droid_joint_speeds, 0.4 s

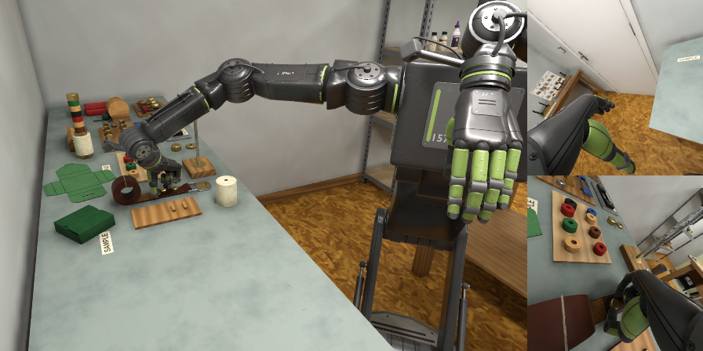R joints 61 92 -92 58 86 -95 145, 140 -738 868, -1 0 -100, -100 -1 1, 13, tips 18 27 106, 19 65 108, 7 45 63, -10 42 56, -22 42 51. L joints 115 9 -86 103 79 -95 93, 422 -65 1149, 0 0 -100, -100 0 0, 96, tips 15 12 123, 21 -106 124, 4 -106 125, -13 -107 122, -28 -104 102. Torso joints 432. Base. Camera 941 -174 1400, -85 -28 -45, -32 95 1

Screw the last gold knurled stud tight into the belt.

[-0.01, 0.65, -0.18, 1.22, -0.94, 1.01, -1.04, 0.87, -0.002, 0.002, 0.001, -0.002, 0.002, 0.000, 0.000, -0.003, 0.023, 0.001, -0.007, 0.015, 0.000, -0.002, 0.017, 0.00, -0.01, 0.00, -0.01, 0.00, 0.00, -0.01, 0.00, 0.000, 0.000, 0.000, 0.000, 0.000, 0.000, 0.000, 0.000, 0.000, 0.000, 0.000, 0.000, 0.000, 0.000, 0.000, -0.002, 0.000, 0.000, 0.000]
